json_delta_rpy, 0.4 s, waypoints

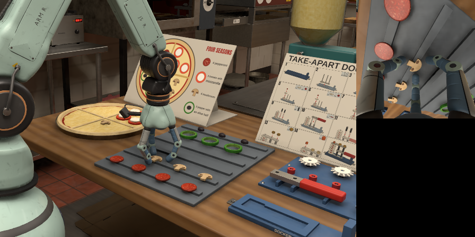R 358 -83 29, 0 0 -100, 100 4 0, 48, tips 0 -32 147, 28 16 146, -27 16 147. Base. Camera -391 -812 500, 71 62 -33, 67 -74 3

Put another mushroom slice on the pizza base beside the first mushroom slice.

{"arm": {"position": {"x": 0.1, "y": -0.1, "z": -5.9}, "rotation": {"roll": 0.0, "pitch": -0.1, "yaw": 0.0}, "grip": 0.12, "thumb": {"thumb_x": 0.0, "thumb_y": 11.1, "thumb_z": 0.2}, "index": {"index_x": -10.5, "index_y": -6.0, "index_z": 0.2}, "middle": {"middle_x": 7.8, "middle_y": -4.7, "middle_z": 0.1}}, "base": {"forward": -0.1, "left": 0.2, "turn_left": 0.0}}
